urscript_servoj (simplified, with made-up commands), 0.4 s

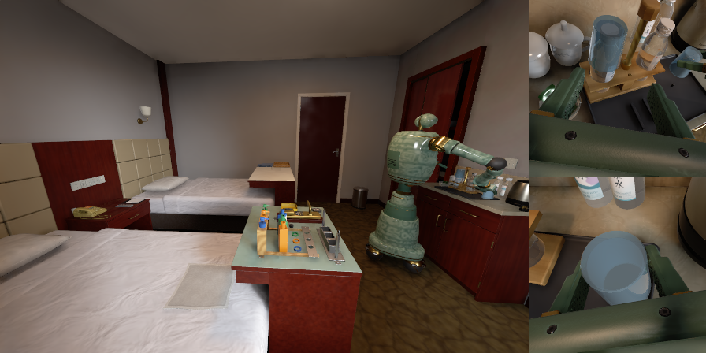R joints 60 55 -99 102 -5 -37 -77, 525 -238 857, 77 27 -57, 33 -94 0, 61. L joints 76 53 -105 139 13 -67 -77, 428 94 1017, 75 -47 -47, -53 -85 1, 71. Torso joints 379. Base. Camera -1314 -1736 1342, -4 97 -23, 100 4 -1
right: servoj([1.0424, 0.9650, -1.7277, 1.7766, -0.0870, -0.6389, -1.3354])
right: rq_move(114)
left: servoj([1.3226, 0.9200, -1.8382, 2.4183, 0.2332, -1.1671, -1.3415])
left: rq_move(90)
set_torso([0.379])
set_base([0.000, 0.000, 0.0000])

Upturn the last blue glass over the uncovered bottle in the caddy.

right: servoj([1.1758, 1.0149, -1.7703, 1.9093, 0.1029, -0.6993, -1.4369])
right: rq_move(128)
left: servoj([1.3224, 0.9208, -1.8384, 2.4183, 0.2322, -1.1662, -1.3415])
set_base([0.000, 0.000, -0.0001])
